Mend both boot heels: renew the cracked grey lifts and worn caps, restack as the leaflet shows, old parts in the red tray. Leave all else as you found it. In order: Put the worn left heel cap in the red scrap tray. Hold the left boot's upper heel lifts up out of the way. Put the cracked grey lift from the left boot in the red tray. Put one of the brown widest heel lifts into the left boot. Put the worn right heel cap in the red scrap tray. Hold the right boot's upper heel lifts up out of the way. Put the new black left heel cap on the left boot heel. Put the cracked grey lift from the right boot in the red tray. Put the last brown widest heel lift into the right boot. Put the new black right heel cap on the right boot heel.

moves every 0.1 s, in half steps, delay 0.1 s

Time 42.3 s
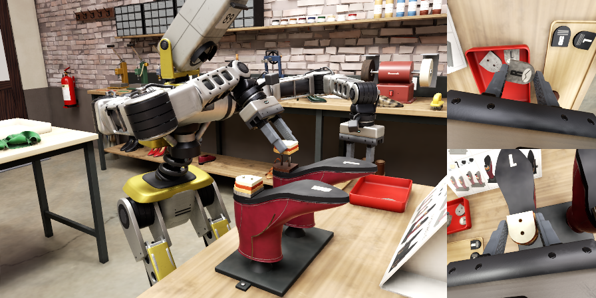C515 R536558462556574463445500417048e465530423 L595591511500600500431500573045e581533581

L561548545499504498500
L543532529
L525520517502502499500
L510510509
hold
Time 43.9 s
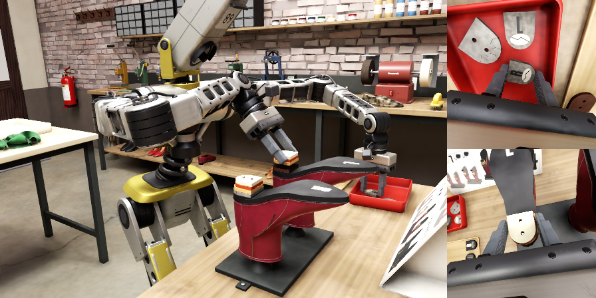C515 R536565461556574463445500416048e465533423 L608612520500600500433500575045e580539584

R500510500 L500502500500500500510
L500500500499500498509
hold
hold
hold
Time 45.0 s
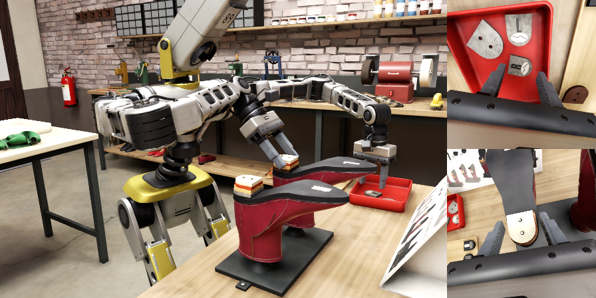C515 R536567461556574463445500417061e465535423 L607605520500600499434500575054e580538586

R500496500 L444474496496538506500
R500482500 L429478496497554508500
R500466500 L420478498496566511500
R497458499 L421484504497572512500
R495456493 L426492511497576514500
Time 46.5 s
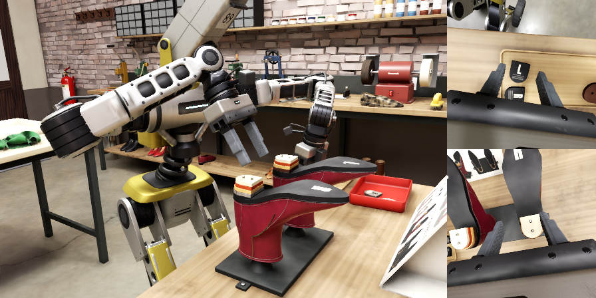C515 R513555428543586472445501416061e432533411 L555603524481597517569500573054e580537584

R493506490 L500500500
L502500499500500500500
hold
hold
R501514502 L501512502500500500495
R503528501500502500500 L500524504
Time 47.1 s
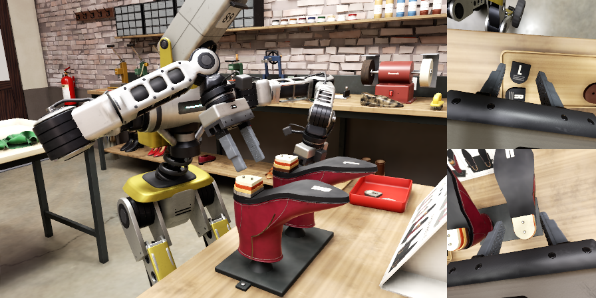C515 R512557426542586473445500416061e428534411 L555603524481597517569500573054e581537584

R502538499 L500532504
R500540500 L501534502
R500534500 L500530500
R500522500 L500520500
R500512500 L500510500
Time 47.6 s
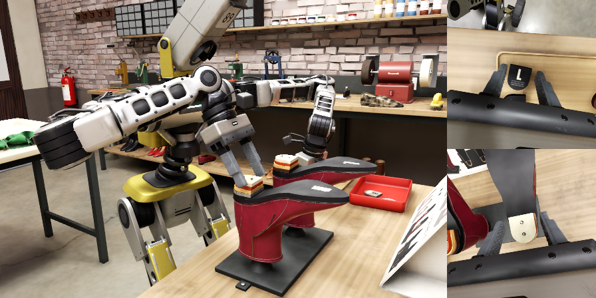C515 R512566426542586472445500417061e427539411 L555611525481597518569500573049e581539583

R500506500 L500506500
R500502500
hold
R500500500500500500474 L500500500500500500477
hold
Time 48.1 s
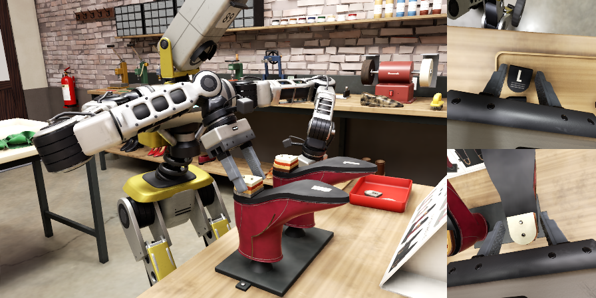C515 R512568426542586472445500417061e427540411 L555613524481597517569500573049e581539582

R500500500
hold
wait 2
R500484500 L500480500500498500500
R500470500 L500458500500494500500
R500460500 L498434495500476500500
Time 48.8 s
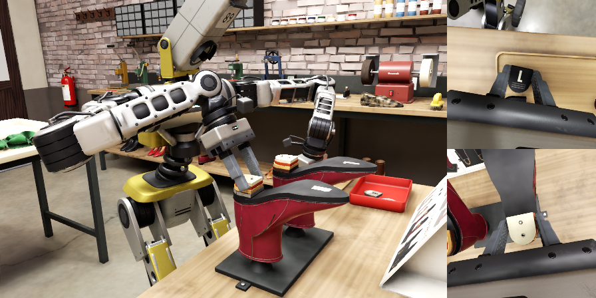C515 R512566426542586472445500417048e427539411 L555611524481597517568500573037e581539583

R499460498 L496416486500458500500
R495466483 L494410476501444502500
R486472463500498500500 L491414469501434502500
R473472433 L490420463501430502500
R465470410500496500500 L488428457501428502500
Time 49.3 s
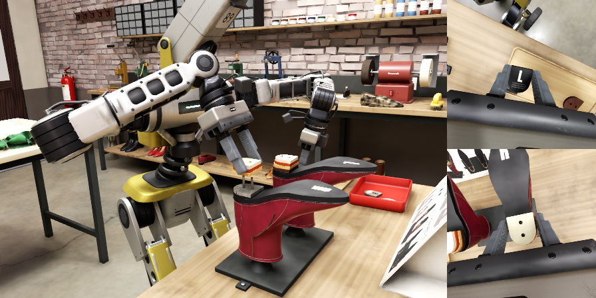C515 R511557422542587473445500416048e426535411 L554589520476597508533501595037e579536587

R462470399500496500500 L489436455500426500500e504474483
R460472393500496500500 L491440454500424500500
R461468391500494500500 L491444454500422500500
R463466390498494501500 L491450454501422502500
R463466392498496501500 L490454452501422502500
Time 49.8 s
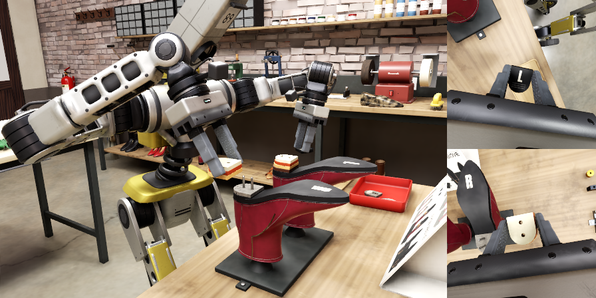C515 R500548395543587475449501414048e413535412 L551572508477597490463500593037e580529582

R466468397498496501500 L491458454500422500500e503464468
R472474412 L491460454500422500500e502460464
R478480429497498499500 L488464453498422501500e500458461
R484488453 L487468451498422501500e499454452
R490496472 L487472451500422500500e496450445
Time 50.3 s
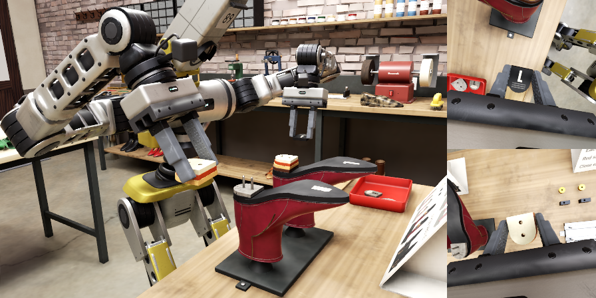C515 R492541369544587476452500412048e414532412 L548560495489597477410500544037e581520573

R496500486 L486478447500420500500e491446434
L482484444498420501500e484444428
L481490441498422501500e476444421
L479498437500424500500e470448413
L477506433500426500500e462452408
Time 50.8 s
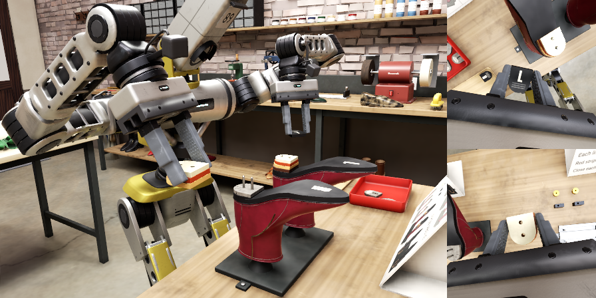C515 R490540366544586476452500412048e415531412 L543555480508597475404500471037e578505554

L476510434498430501500
L479514442498440501500
L484516453498452501500
L489514470498468501500
L494510485500480500500
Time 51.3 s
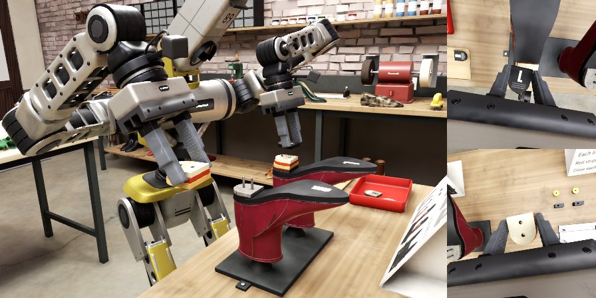C515 R490540365544586476452500412048e415531412 L538558463520597484438500422037e567496531

L498506495500490500500
hold
hold
hold
L500504500
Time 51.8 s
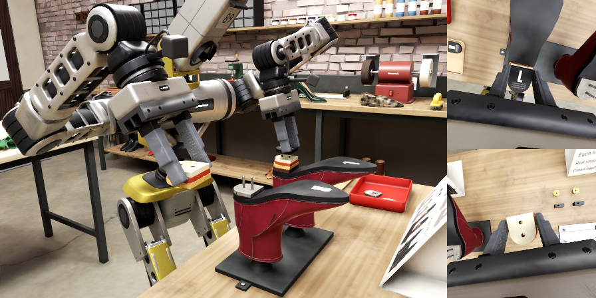C515 R490540366544586476452500412048e415531412 L537559461522597486445500416038e565496528

L500508500
L500512500
L500514500
L500514500
L500514500
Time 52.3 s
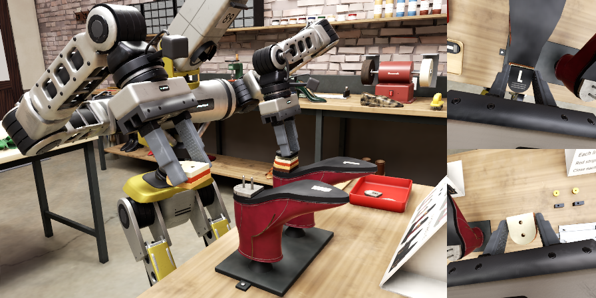C515 R490540366544586476452500412048e415531412 L537562461522597486445500416039e566497527

L500514500
L501516502
L501518502
Le500500500
hold
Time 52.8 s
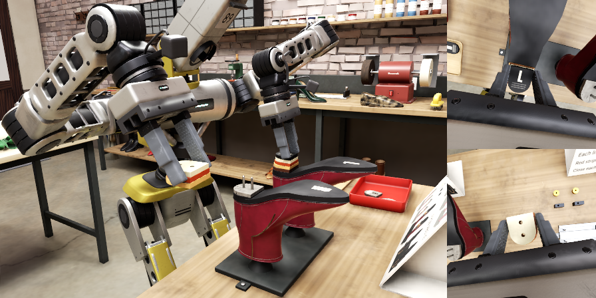C515 R490540366544586476452500412048e415531412 L537563461522597486445500416039e566497527

hold
L500506500
L500496500
L500494500
hold
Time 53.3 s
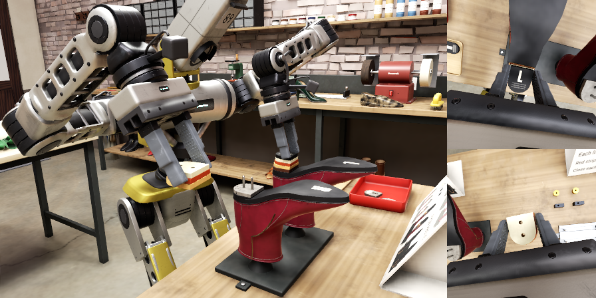C515 R490540365544586476452500412048e415532412 L537563461522597486445500416039e566496527

hold
hold
L500500500
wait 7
L500500500500500500513
hold
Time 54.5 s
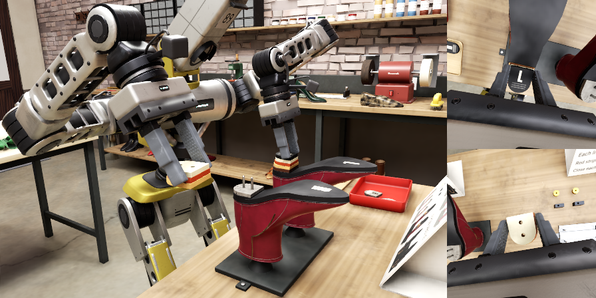C515 R490540366544586476452500412048e415531412 L537563461522597486445500416039e566496527

hold
hold
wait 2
L500482500500502500500
L497466497501506502500
L485466480502518504500
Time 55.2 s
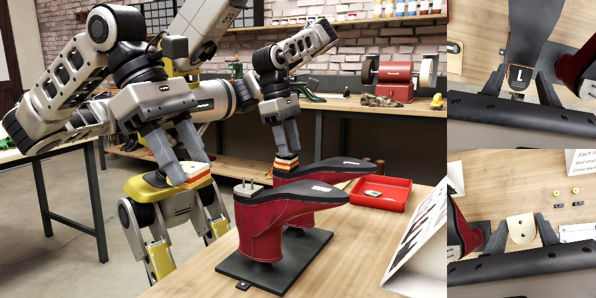C515 R490540366544586476452500412048e415531412 L536560461521597486444500417052e566496527

L471474463504536505510
L457478451507554506500
L450480445508568508500
L451482447510574507500e478518449
L455486452511578504500e473518448
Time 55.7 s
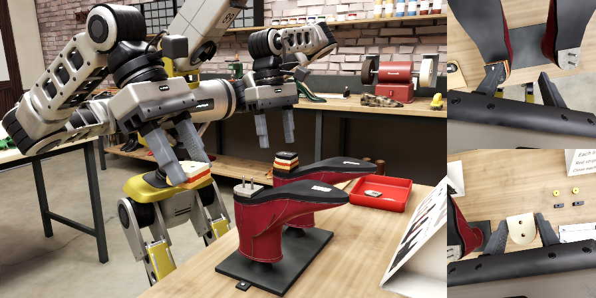C515 R490540366544586476452500412048e415531412 L526553450509598485413500451062e563499519

R500500500 L457494456512580503500e472524447
L462504458512580501500e469528444
L462514453513578499500e458530440
L460520450512576497500e446532436
L463520451510566498500e442530442
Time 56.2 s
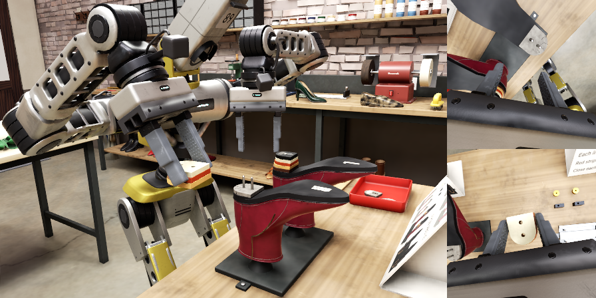C515 R490540366544586476452500412048e415531412 L515554437499600495403500523062e554505504

L469520455507550497500
L479526468503532497500
L488534483501518497500
L498540495
L500544500500502500500
